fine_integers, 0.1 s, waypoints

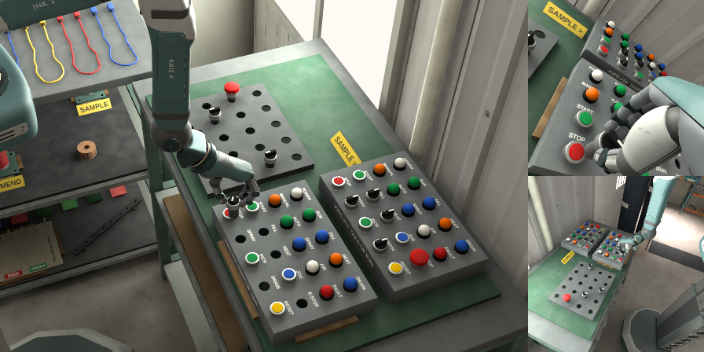R 453 -208 131, 0 0 -100, 86 -50 0, 22, tips 15 28 124, 21 64 125, 4 65 126. Camera -113 -1072 1276, 41 56 -72, 82 -58 2
45307,-20795,13128,-27208,-15645,-52,2182,1530,2752,12424,2105,6406,12549,394,6462,12551

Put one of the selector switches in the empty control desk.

44218,-24927,12628,-27792,-14585,-47,749,1596,3823,12178,2121,5739,12384,424,6078,12429
